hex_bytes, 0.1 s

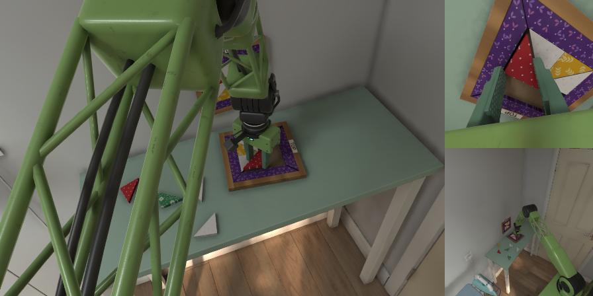R 8 729 604, 0 100 0, -79 -1 61, 40. Base. Camera 759, -9 74 67, 99 12 0

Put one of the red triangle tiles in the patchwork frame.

7F37FB81C800800800FD4800800800
